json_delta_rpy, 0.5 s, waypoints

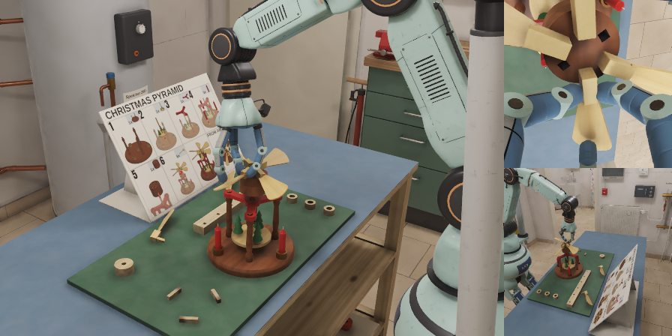R 422 65 233, -23 18 -96, -79 54 29, 42, tips 0 -13 146, 13 8 148, -52 30 147. Base. Camera -161 903 738, 50 -75 -44, -83 -56 2

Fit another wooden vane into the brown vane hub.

{"arm": {"position": {"x": 0.1, "y": 0.3, "z": -1.1}, "grip": 0.33, "thumb": {"thumb_x": 0.0, "thumb_y": -4.0, "thumb_z": -1.0}, "index": {"index_x": 3.0, "index_y": 2.0, "index_z": 0.0}, "middle": {"middle_x": -0.3, "middle_y": 0.1, "middle_z": 0.0}}, "base": {"forward": 0.0, "left": -0.2, "turn_left": 0.0}}
